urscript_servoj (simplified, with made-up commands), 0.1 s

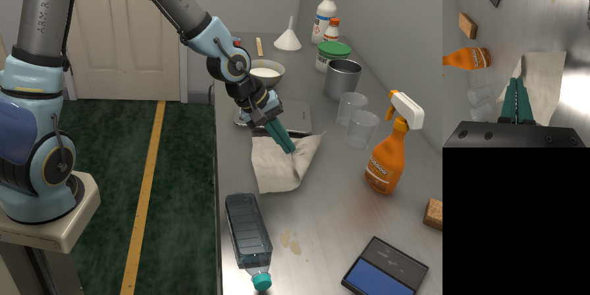R joints 12 19 -50 129 -7 4 -58, 399 -587 90, 10 -60 -79, -13 78 -61, 2. Torso joints 640. Camera -289 -537 589, 79 12 -61, 18 -98 5
servoj([0.2135, 0.3317, -0.8662, 2.2556, -0.1213, 0.0613, -1.0139])
rq_move(250)
set_torso([0.640])

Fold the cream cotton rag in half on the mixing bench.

servoj([0.2196, 0.2541, -0.8903, 2.3890, -0.1856, -0.0319, -1.0596])
rq_move(245)
